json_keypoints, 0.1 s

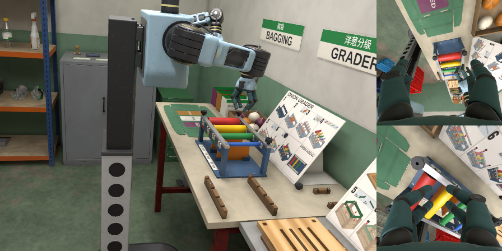R 431 157 203, 0 -1 -100, 64 -77 1, 25, tips 19 -21 131, 19 20 131, -19 20 131, -19 -20 131. L 336 378 357, -8 -39 -92, 98 -21 0, 112, tips 19 66 131, 19 -66 131, -19 -66 131, -19 66 131. Base. Camera -128 -1169 620, 22 91 -35, 98 -20 10
{"right": {"points": [431.5, 157.8, 323.5, 417.0, 174.0, 203.4, 445.4, 139.5, 203.6], "thumb": [18.8, -20.6, 130.7], "index": [18.6, 20.2, 131.2], "middle": [-18.6, 20.3, 131.1], "ring": [-18.6, -20.3, 130.9]}, "left": {"points": [345.4, 425.0, 466.5, 400.1, 364.4, 356.6, 271.3, 391.7, 356.4], "thumb": [18.6, 66.1, 131.0], "index": [18.6, -66.1, 131.0], "middle": [-18.6, -66.1, 131.0], "ring": [-18.6, 66.1, 131.0]}, "base": [0.0, 0.0, 0.000]}

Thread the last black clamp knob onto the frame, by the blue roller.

{"right": {"points": [430.8, 148.7, 324.7, 417.1, 166.1, 204.7, 445.3, 131.8, 204.8], "thumb": [18.8, -20.5, 130.7], "index": [18.6, 20.6, 131.3], "middle": [-18.6, 20.2, 131.2], "ring": [-18.6, -20.3, 131.0]}, "left": {"points": [343.7, 415.3, 470.5, 398.6, 355.4, 360.3, 269.8, 382.8, 360.0]}, "base": [0.1, 0.4, 0.000]}
